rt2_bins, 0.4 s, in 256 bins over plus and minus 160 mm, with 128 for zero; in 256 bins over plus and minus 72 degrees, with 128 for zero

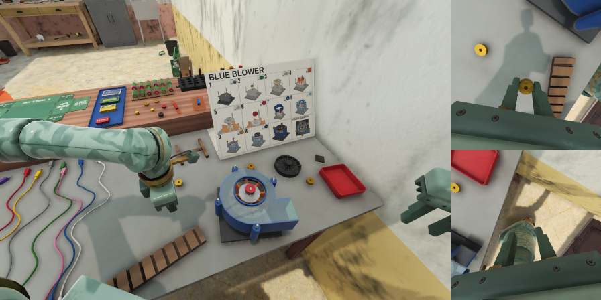R 390 -320 175, 0 0 -100, -30 -95 0, 34. L 337 221 88, 1 0 -100, -80 -60 -1, 24. Base. Head 15 46. Camera 155 21 527, 67 18 -72, 26 -97 0

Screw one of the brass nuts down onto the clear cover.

0 128 128 128 128 128 128 176 122 52 175 128 128 116 255 128 128 128 128 128
